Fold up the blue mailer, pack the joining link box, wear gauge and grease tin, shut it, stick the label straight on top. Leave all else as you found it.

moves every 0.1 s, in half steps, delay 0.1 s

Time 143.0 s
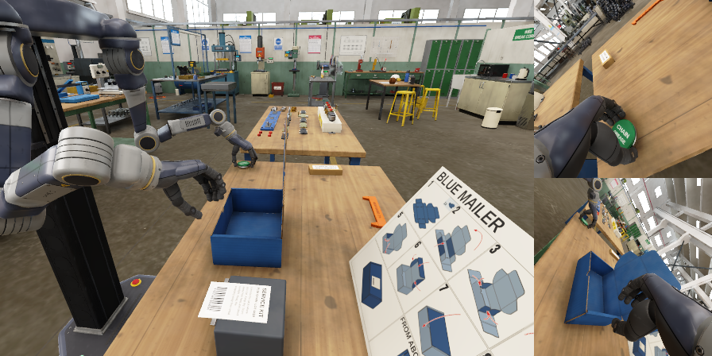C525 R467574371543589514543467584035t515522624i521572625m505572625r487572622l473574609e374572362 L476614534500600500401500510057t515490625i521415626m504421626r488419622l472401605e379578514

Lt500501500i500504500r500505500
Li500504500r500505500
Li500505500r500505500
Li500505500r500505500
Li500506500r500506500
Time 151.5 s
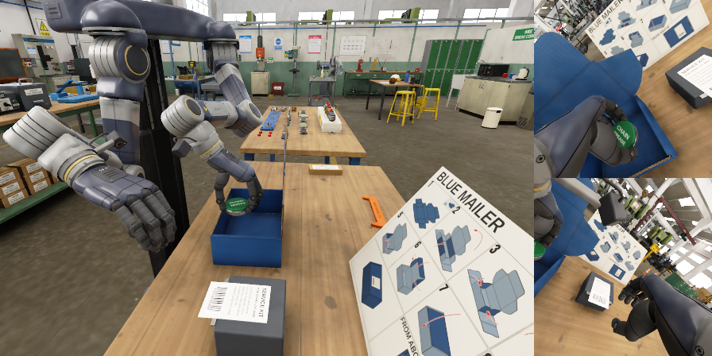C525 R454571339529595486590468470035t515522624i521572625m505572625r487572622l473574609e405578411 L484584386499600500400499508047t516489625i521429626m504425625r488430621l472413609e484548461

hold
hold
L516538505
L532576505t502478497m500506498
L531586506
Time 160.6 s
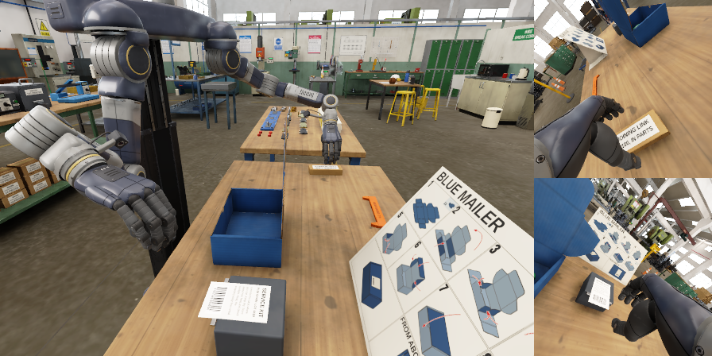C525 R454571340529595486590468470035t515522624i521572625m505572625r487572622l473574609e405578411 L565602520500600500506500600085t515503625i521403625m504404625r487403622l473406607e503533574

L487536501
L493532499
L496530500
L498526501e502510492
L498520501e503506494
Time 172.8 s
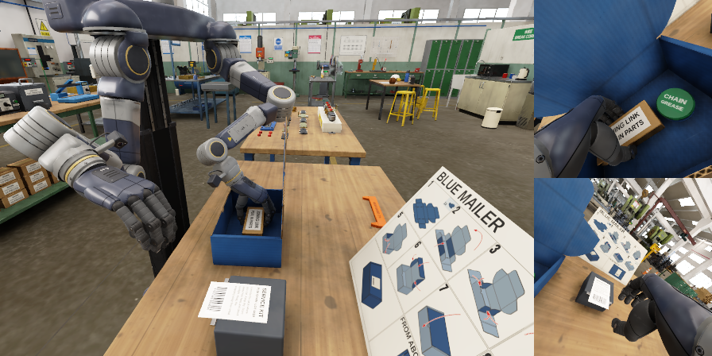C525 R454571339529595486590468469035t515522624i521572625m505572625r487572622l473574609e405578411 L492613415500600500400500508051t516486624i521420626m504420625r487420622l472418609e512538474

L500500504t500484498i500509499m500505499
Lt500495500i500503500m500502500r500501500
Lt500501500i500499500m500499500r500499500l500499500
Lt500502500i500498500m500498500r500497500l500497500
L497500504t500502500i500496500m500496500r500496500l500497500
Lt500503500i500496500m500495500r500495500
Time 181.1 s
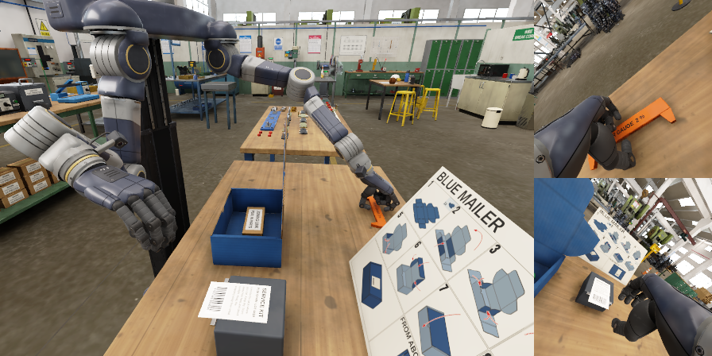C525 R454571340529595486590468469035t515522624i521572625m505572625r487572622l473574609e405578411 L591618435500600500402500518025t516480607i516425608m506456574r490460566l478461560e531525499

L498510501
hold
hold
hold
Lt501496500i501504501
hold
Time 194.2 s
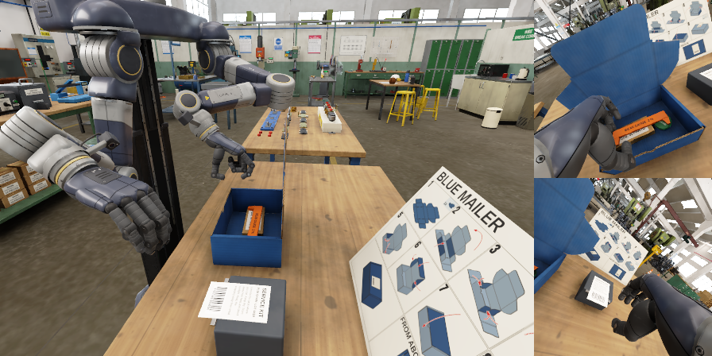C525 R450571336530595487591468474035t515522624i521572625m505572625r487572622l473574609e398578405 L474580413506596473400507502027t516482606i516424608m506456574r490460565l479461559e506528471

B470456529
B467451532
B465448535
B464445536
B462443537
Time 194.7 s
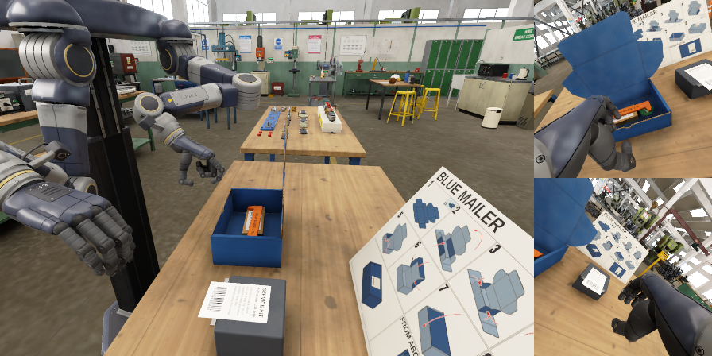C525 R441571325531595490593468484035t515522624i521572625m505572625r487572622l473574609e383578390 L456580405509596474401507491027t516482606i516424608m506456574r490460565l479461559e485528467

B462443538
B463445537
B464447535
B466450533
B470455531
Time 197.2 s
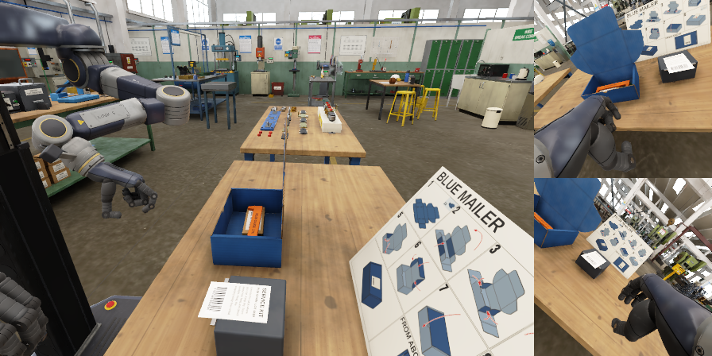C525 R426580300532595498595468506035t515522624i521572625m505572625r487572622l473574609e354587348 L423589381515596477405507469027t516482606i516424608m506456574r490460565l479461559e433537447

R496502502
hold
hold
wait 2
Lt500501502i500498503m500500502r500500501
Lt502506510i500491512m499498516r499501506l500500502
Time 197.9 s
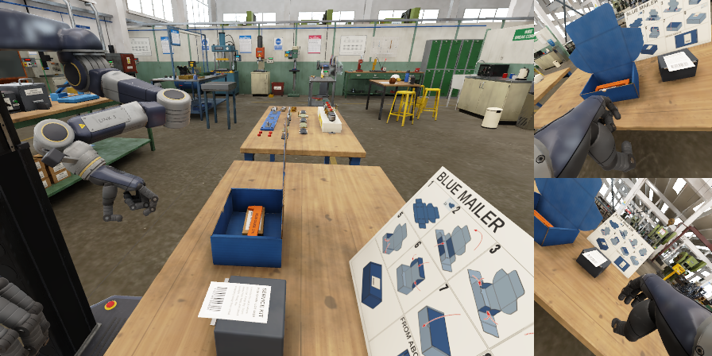C525 R426581300532595498594468506035t515522624i521572625m505572625r487572622l473574609e354588348 L423590381515596477405507469027t516482606i516424608m506456574r490460565l479461559e433537447

Lt501515516i502480516m498484537r499498529l501502518
Lt498524514i503476511m498452546r496466552l498485542
Lt500522506i505485504m499443531r497444547l493451544
Lt499514500i503495501m500462511r498440522l492438523
Lt499506499i502497500m500480501r501469503l494455501
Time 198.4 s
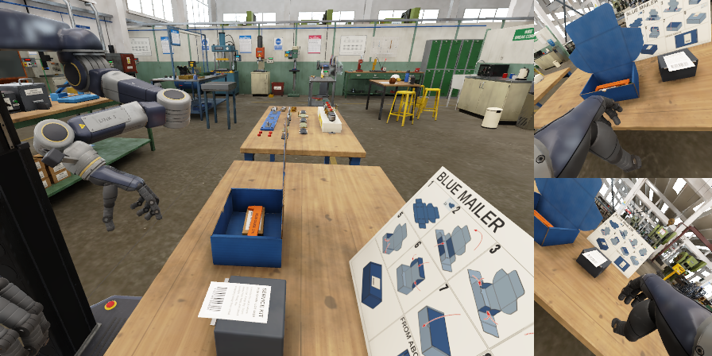C525 R426581300532595498594468506035t515522624i521572625m505572625r487572622l473574609e354588348 L423590381515596477405507469092t516509624i520397625m504406626r487418623l474430609e433537447

Lm500492500r501485498l500480494
Lr500493499l500492496
Lr500495499
hold
L500498500
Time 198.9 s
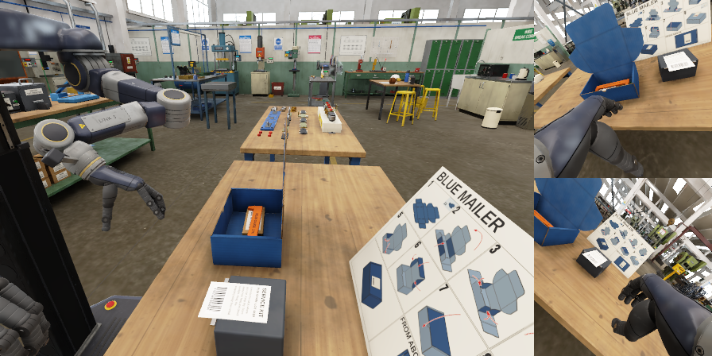C525 R426581300532595498594468506035t515522624i521572625m505572625r487572622l473574609e354588348 L423590381515596477405507469096t515512623i521394624m504394625r487393622l472397603e433537447

L503494496498500501500
L506488494499500503500e500504504
L511484492499500503500e499508507
L514480488497502504500e500508509
L517476486496502505500e501508511
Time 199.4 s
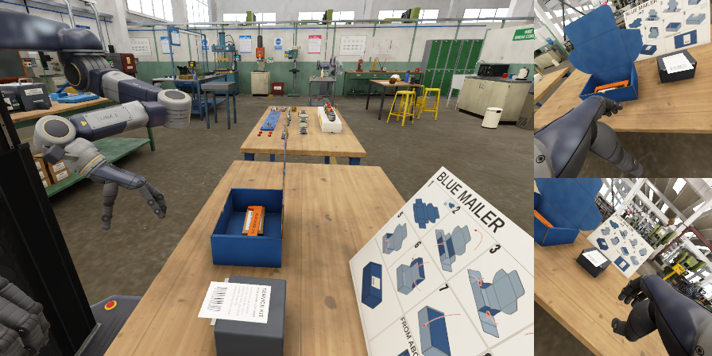C525 R426581300532595498594468506035t515522624i521572625m505572625r487572622l473574609e354588348 L424587379514596477405506468096t515512623i521394624m504394625r487393621l472396602e433538447

L522472486496500505500e501508511
L528468485497500506500e500510512
L533464486497502506500e501508513
L539460488494502506500e500512516
L545454491494502506500e500514516
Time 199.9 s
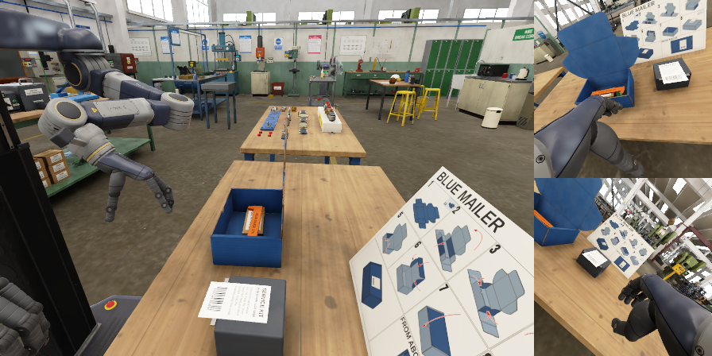C525 R426581300532595498594468506035t515522624i521572625m505572625r487572622l473574609e354588348 L431580375508596474405500470096t515512623i521394624m504394625r487393621l471396602e433540450

L551452497495502507500e499512514
L558450502493502508500e498516517
L564448508492502507500e496518518
L569446517492502507500e495516516
L575446525490502508500e496516518
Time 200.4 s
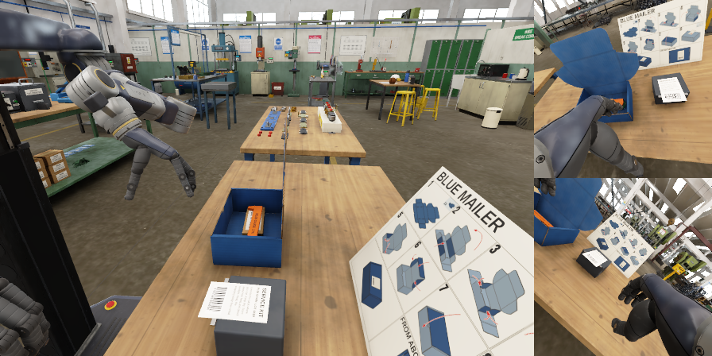C525 R426581300532595498594468506035t515522624i521572625m505572625r487572622l473574609e354588348 L446566374500595468404491472096t515512623i521394624m504394625r487393621l471396602e433544454

L579448536489502506500e496518518
L583450548489502506500e493520517
L585454559489500506500e493518515
L584456570489500506500e493516515
L581458581487500505500e494516515
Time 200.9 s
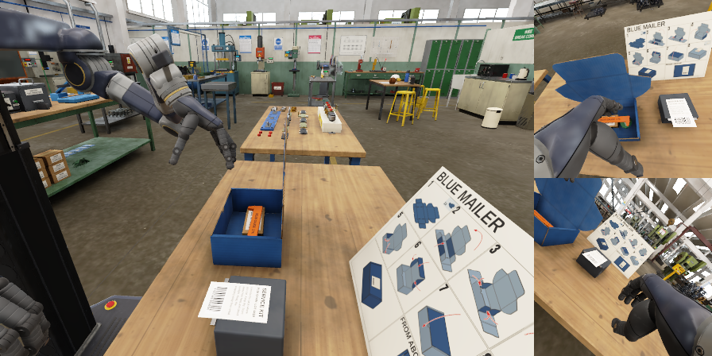C525 R426581300532595498594468506035t515522624i521572625m505572625r487572622l473574609e354588348 L469553384493591460405482475096t515512623i521394624m504394625r487393621l471396602e431548459

L576460588484496504500e494516515
L565462594481492503500e493514513
L555460596476490502500e493512508
L544460592473490501500e492514502
L531462586471490502500e494512497
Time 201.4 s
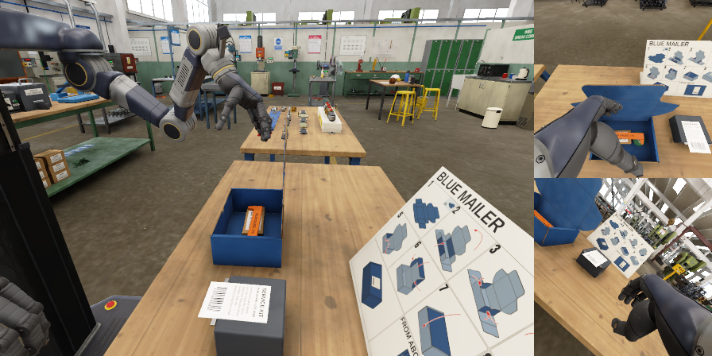C525 R426581300532595498594468506035t515522624i521572625m505572625r487572622l473574609e354587348 L488541407491583445407473475096t515512623i521394624m504394625r487393621l471396602e430552462

L520466578470494500500e492510490
L510472568471498497500e491510484
L502482558472504495500e489512481
L498492551474508494500e489512476
L495500546475510491500e487510473
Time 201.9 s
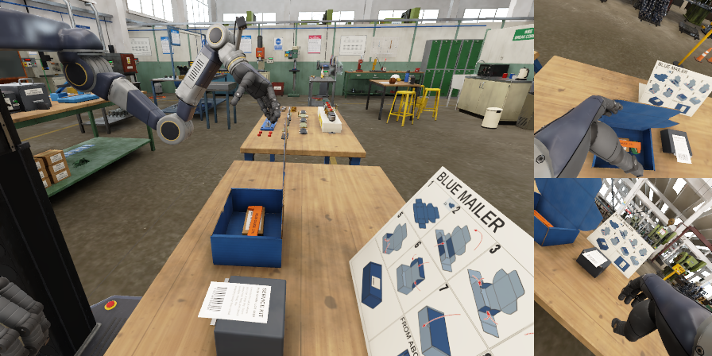C525 R426581300532595498594468506035t515522624i521572625m505572625r487572622l473574609e354588348 L494533426493565424408467480096t515512623i521394624m504394625r487393621l471396602e427555459

L493506545477510487500e487510473
L492514543479510486500e486510474
L492520543479508486500e487510475
L490526544482506487500e488508477
L488530545482502487500e488508479
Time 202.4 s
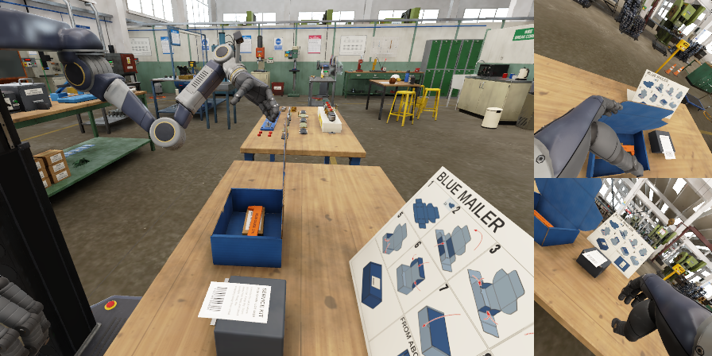C525 R426581300532595498594468506035t515522624i521572625m505572625r487572622l473574609e354587348 L493535438492548413403475495096t515512623i521394624m504394625r487393621l471396602e424558452

L487532543483500486500e487508480
L485538540486500487500e488508482
L484540538487498489500e489506483
L483540536490496490500e489506483
L483540535492494489500e490504485
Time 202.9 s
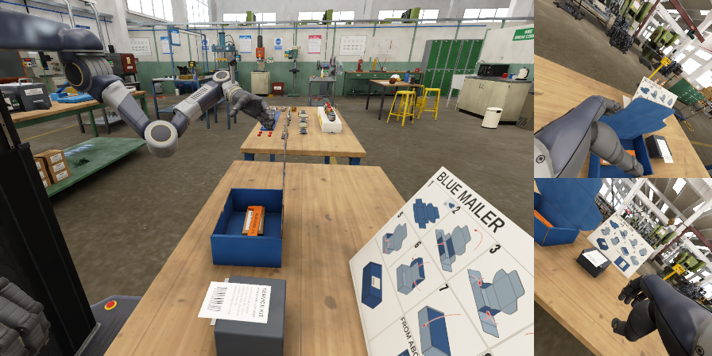C525 R426581300532595498594468506035t515522624i521572625m505572625r487572622l473574609e354588348 L490544449496535406401486499096t515512623i521394624m504394625r487393621l471396602e420561447

L482540530492494490500e491504487
L483540527493494492500e492504489
L481538524494494494500e492504490
L480536522494494494500e493504492
L482534521496494493500e494502494
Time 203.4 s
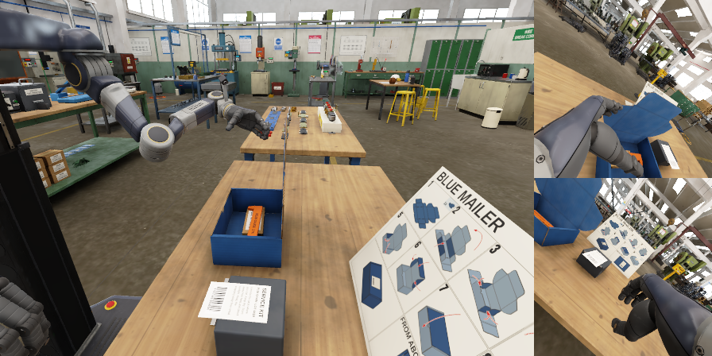C525 R426581300532595498594468506035t515522624i521572625m505572625r487572622l473574609e354588348 L486555456505528404400495494096t515512623i521394624m504394625r487393621l471396602e417562443

L483530519497496495500e495502496
L485526515498496496500e495502496
L486522512498496496500e495502496
L488518511499496498500e495502496
L490514508499496498500e498500496
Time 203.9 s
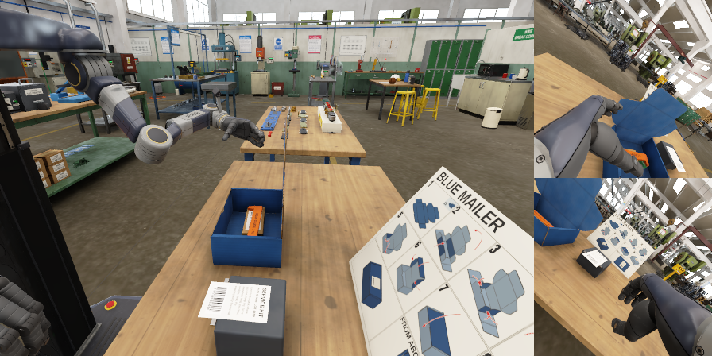C525 R426581300532595498594468506035t515522624i521572625m505572625r487572622l473574609e354588348 L482563461510525404401499489096t515512623i521394624m504394625r487393621l471396602e416563441

L493508504
L495504503
hold
hold
hold
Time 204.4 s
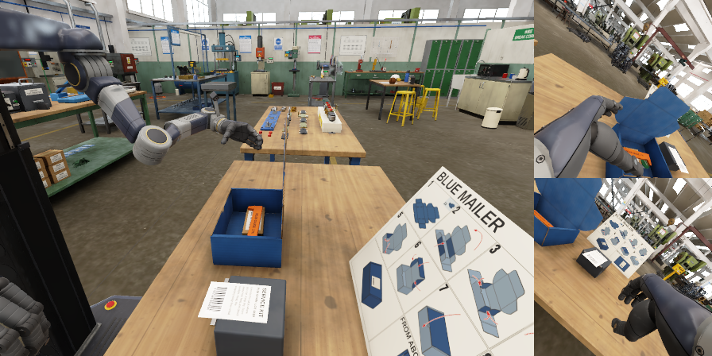C525 R426581300532595498594468506035t515522624i521572625m505572625r487572622l473574609e354588348 L481566462512524404401500487096t515512623i521394624m504394625r487393621l471396602e415563441

R535490526499500494500t500491501i500509500m499509500r500509500l500508500 L515500499t500492501i500508501m500508500r500509500l501506503
R573482554500502488500t500483501i500518500m499517500r500515500l500514500 L531502499t500488501i500512501m500512500r500513500l501509505
R587478567501502486500t500484500m500515500r500515500l500513499 L538504499t500485501i500511500m500512500r500512500
R585476568500502484500 L537504500t500487500i500507499m500512500r500512500l500508504
R580474570500502484500l500503499 L535502497t500487500i500508499m500512500r500512500l500512502
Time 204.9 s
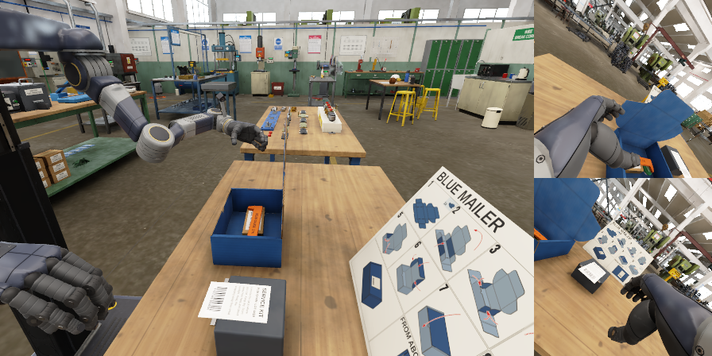C525 R441577311540592498592460504067t515506625i521588626m504588625r487588622l473588609e355588350 L488567461512524404401500488076t515498624i521408626m504407625r488407621l473406607e417562442

R575472571500502484500l500501500 L535502497t500487500i500511500m500512500r500512500l500511501
R573470572500502484500 L538502498t500488500i500511500m500512500r500512500l500513500
R571470575500504484500l500501500 L538502498t500490500i500512500m500512500r500512500l500512500
R566470578499504482500 L538502498t500491500i500512500m500512500r500512500l500511500
R559468579499502482500 L535502497t500492500i500511500m500505500r500505500l500505500
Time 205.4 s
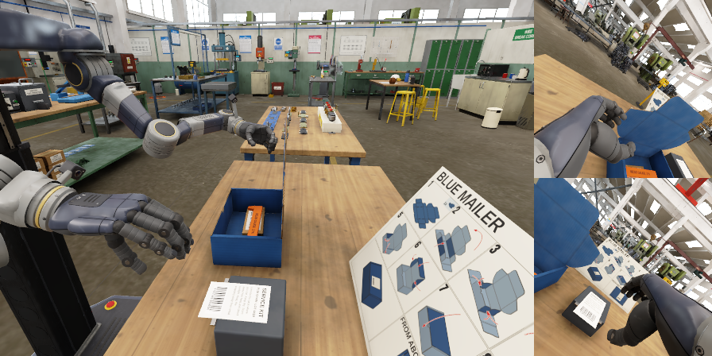C525 R464569333553585497585447502070t515504624i521589625m504589625r487589622l473591608e359588352 L499567460512524404401500488036t515479624i521427626m504429626r488429622l472428609e421559446

R551466581501502481500 L535504497t500498500i500506500m500505500r500504500l500503500e517484511
R545466582501504481500 L537502496t500497500i500503500
R541464587499504482500 L538502498t500497499i500503499m500503499
R538458591500502484500 L536502499t500498500i500501500m500501500
R535454593502502483500e542490481 L533502498
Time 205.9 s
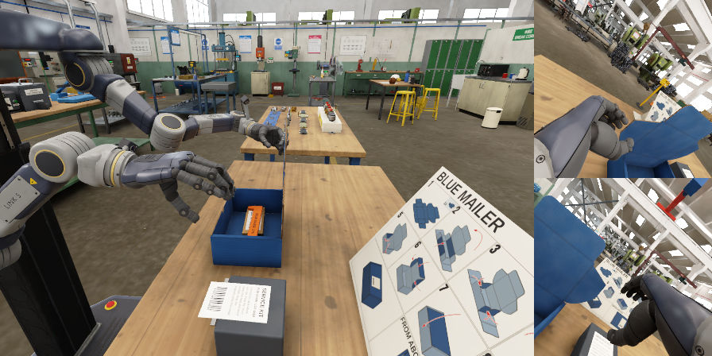C525 R476560353565576496576435500070t515504624i521589625m504589625r487589622l473591608e363588351 L509568460512524404401500488024t515473624i521434625m504434625r488432622l472430609e425556449

R532452592502504483500 L530502497i500499500m500499500
R529450591499504482500 L523502496
R529452591499502482500 L515500499
R529454591501502481500
R533458589501502481500
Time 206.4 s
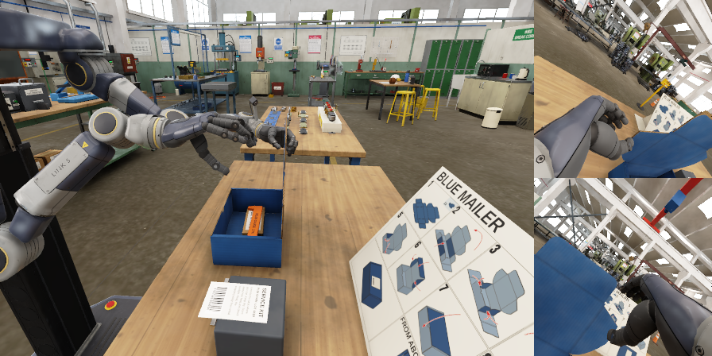C525 R486547379576565494565424497070t515504624i521589625m504589625r487589622l473591608e378585349 L516569459512524404401500488025t515473624i521433625m504433625r488432622l472430609e428553453

R533466580501502481500
R538478570500502479500e549480519
R557496553499502478500e543482515
R573512538499500478500e537482514
R572522520501500481500e531484510
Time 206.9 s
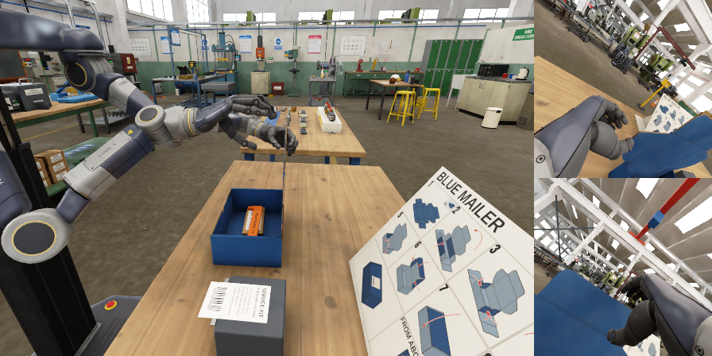C525 R499541398586550492550413496070t515504624i521589625m504589625r487589622l473591608e393579354 L516569459512524404401500487025t515473624i521433625m504433625r488432622l472430609e428553453

R557526508499500487500
R530530502
R506528499501500497500
R496524497
R492520498
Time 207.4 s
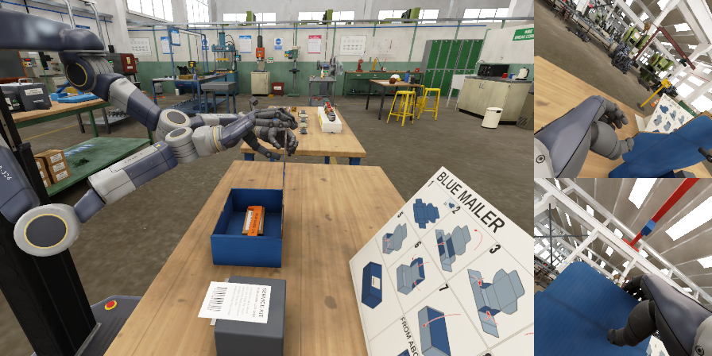C525 R510548400590543492542410496070t515504624i521589625m504589625r487589622l473591608e397577356 L516569459512524404401500487025t515473624i521433625m504433625r488432622l472430609e428553453

R479514500
R464514501 L499500498
R454518503i500497500
R451526502l500497501
R449540503501500502500i500495501l500495502
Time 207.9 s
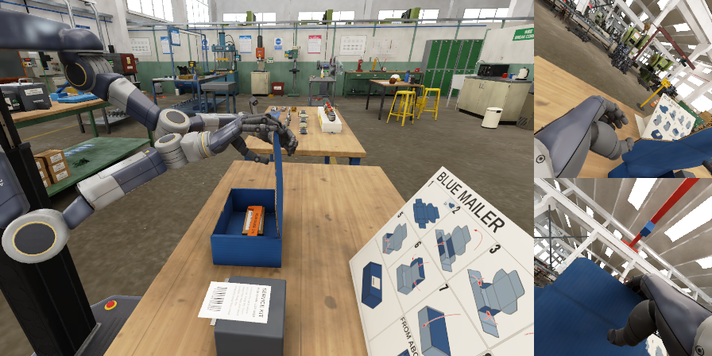C525 R500551401591541492541409497073t515504624i521594625m504589625r487590622l472596607e388582356 L515569459512524404401500488025t515473624i521433625m504433625r488432622l472430609e428553453

R451558502i499493501
R460576502i499490501
R475592500i500487501l500491504
R493588499i500490501l500491503
R502582499
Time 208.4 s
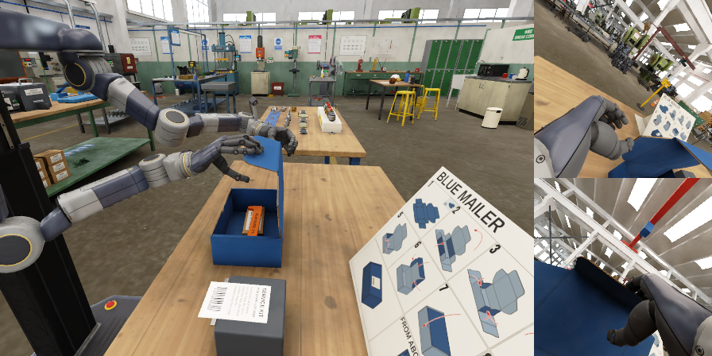C525 R491565401591541492541409497072t515504624i521590625m504591625r487591622l473590609e376587357 L516569459512524404401500488025t515473624i521433625m504433625r488432622l472430609e428553453

R510576497i500492501m500498500l500501500
R517564498m500497500l500503499
R511534496m500496500l500503499
R499496498i500496500m500497500
R481454499
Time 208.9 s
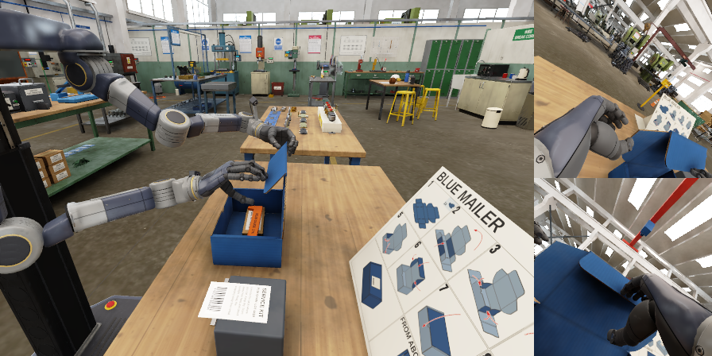C525 R493579401591542492542409496068t515504624i521586626m504589625r487590622l473591609e375587356 L516569459512524404401500487025t515473624i521433625m504433625r488432622l472430609e428553453

R470424500i500499500m499500500l500501500
R472418499i501501500m500501500
R480428497i501502500
R489446488505498502500i500503500m500501500
R494462481510494506500i500503500
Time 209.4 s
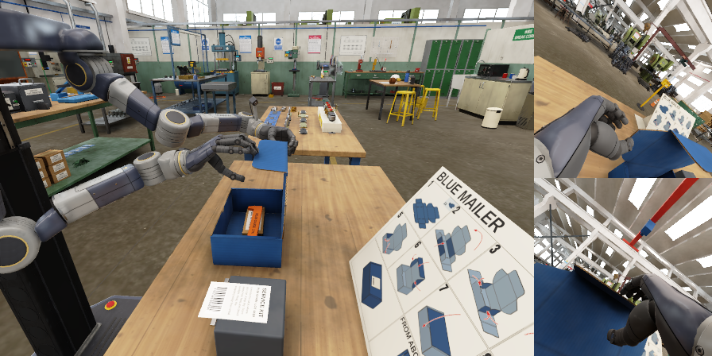C525 R488561401590543493542410496068t515504624i522585626m504589625r487590622l473592608e372588357 L516569459512524404401500487025t515473624i521433625m504433625r488432622l472430609e428553453

R494472472516492509500i500503500
R492474465522492511500
R493478463528490514500
R492480461531486515500e498498483
R494482460531486515500e500496479
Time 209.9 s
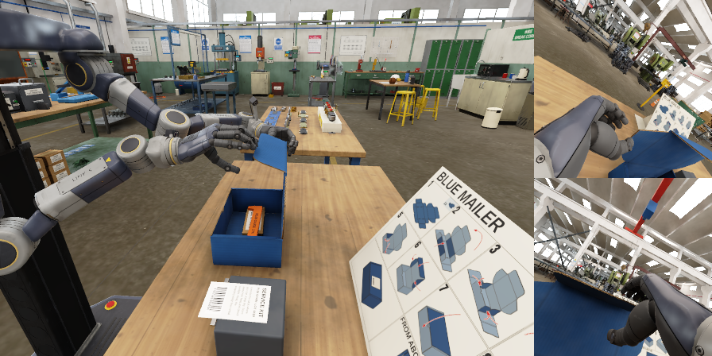C525 R486554393584553513554418481070t515504624i521589626m504589625r487590622l473592608e370588355 L516569459512524404401500487025t515473624i521433625m504433625r488432622l472430609e428553453

R494484460532486517500
R495486462532486517500
R493488463532486517500
R494490464532486517500
R496490463532486517500
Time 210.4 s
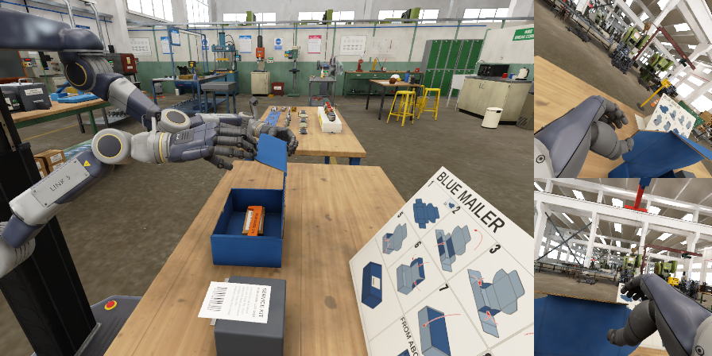C525 R485551384573557537568434468070t515504624i521589626m504589625r487590622l473592608e371587351 L516569459512524404401500487025t515473624i521433625m504433625r488432622l472430609e428553453

R496492463533486518500
R497492465533486518500
R499494464532484517500
R499494464532484517500
R498494462530486518500
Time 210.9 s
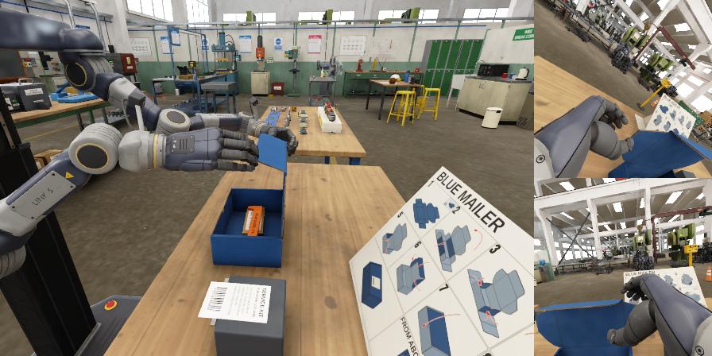C525 R484549374556552565583459462070t515504624i521589626m504589625r487590622l473592608e374583340 L516569459512524404401500487025t515473624i521433625m504433625r488432622l472430609e428553453

R498494462530486518500
R500496463532486517500
R499496462532486517500
R501496461532488517500
R504496461529488516500
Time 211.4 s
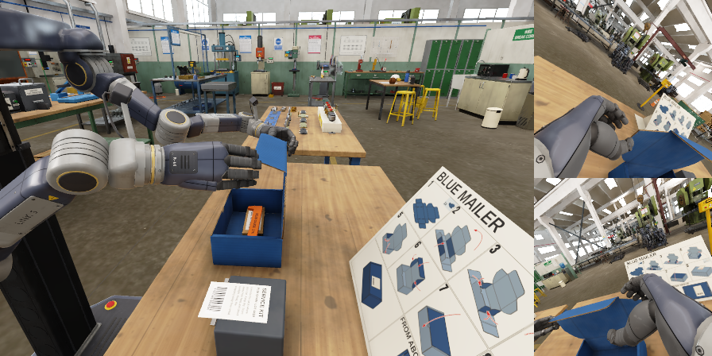C525 R484548364539538584592485465070t515504624i521589626m504589625r487590622l473592608e377580333 L516569459512524404401500487025t515473624i521433625m504433625r488432622l472430609e428553453

R506498465526488513500e514482472
R506498469522490511500
R509500475516494509500
R514502479510496506500
R523514483
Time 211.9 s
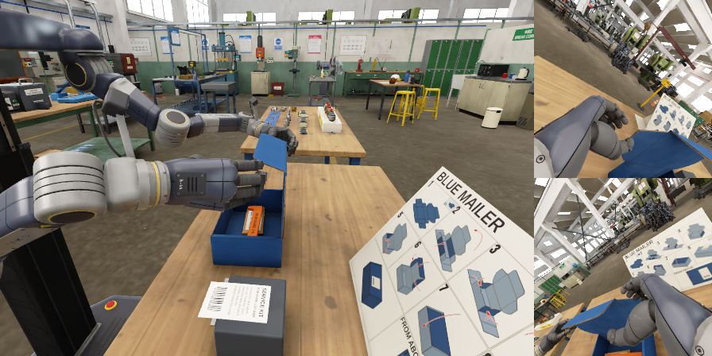C525 R487547356528525593596500471070t515504624i521589626m504589625r487590622l473592608e380576328 L516569459512524404401500487025t515473624i521433625m504433625r488432622l472430609e428553453

R536532483
R551556481
R562574480
R566582480
R560576481
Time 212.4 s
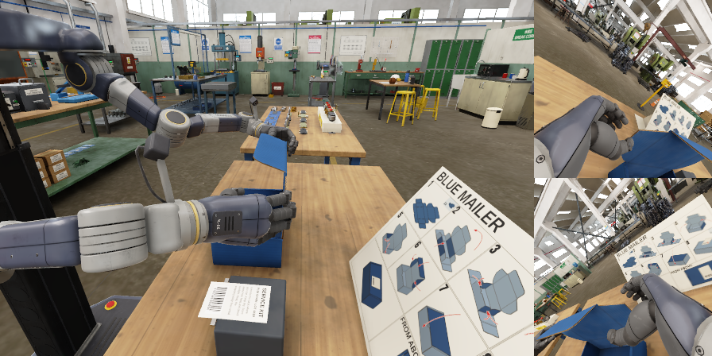C525 R500561352528524593596500472070t515504624i521589626m504589625r487590622l473592608e386573328 L516569459512524404401500487025t515473624i521433625m504433625r488432622l472430609e428553453

R535548490
R510516497
hold
hold
hold
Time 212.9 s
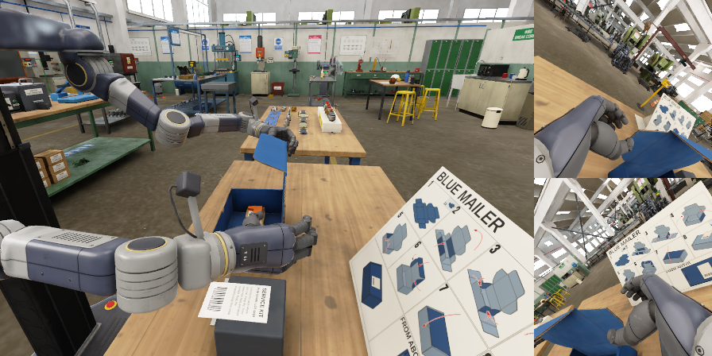C525 R506570349528524593596500471070t515504624i521589626m504589625r487590622l473592608e392571329 L516569459512524404401500487025t515473624i521433625m504433625r488432622l472430609e428553453

hold
hold
hold
L497498499
hold
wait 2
